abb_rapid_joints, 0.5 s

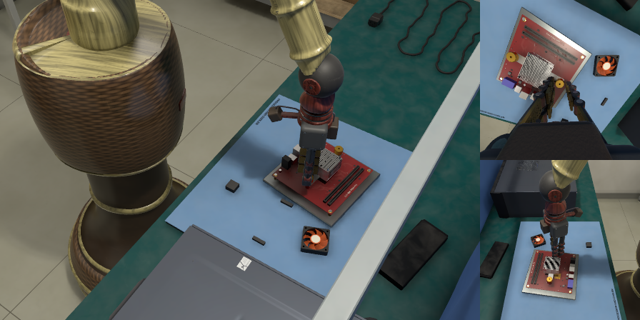R joints 22 24 39 89 0 28 -23, 538 -203 89, 1 -1 -100, 2 -100 1, 25. Torso joints 264. Camera 521 -964 997, -11 64 -76, 99 17 0
MoveAbsJ [21.8,23.9,39.3,88.6,-0.2,27.5,-22.6], vmax, fine, tool0;
g_MoveTo 24.8;
Set_torso [264.5];

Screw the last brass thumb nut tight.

MoveAbsJ [21.7,24.4,39.1,88.0,0.0,27.9,-90.7], vmax, fine, tool0;
